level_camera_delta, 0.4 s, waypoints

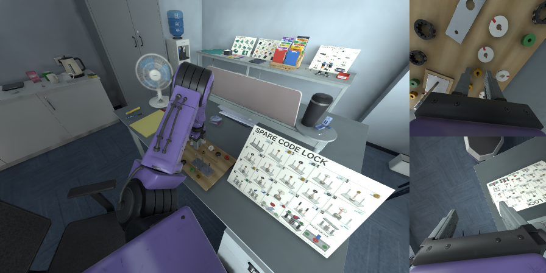R 433 165 9, 0 100 0, -56 0 83, 94. L -39 591 584, 0 100 0, 50 0 86, 33. Base. Head 56 42. Camera 627, 0 67 74, 100 0 0

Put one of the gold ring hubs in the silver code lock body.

R500500501 L501512500 B500500500
